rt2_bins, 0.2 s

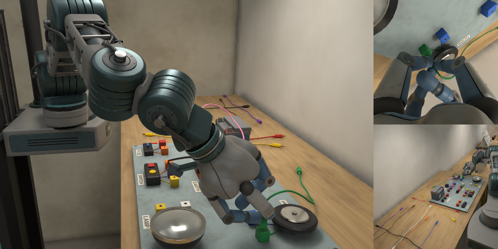R 465 -564 932, 63 10 -77, 76 10 64, 0, tips 0 -19 157, 10 0 157, 0 -23 109, -11 0 158. Base. Camera 251 -1026 1247, 16 93 -32, 99 -17 1

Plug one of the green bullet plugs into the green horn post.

0 128 128 122 128 128 128 255 128 127 128 125 128 127 128 128 128 131 128 125 128 128 128
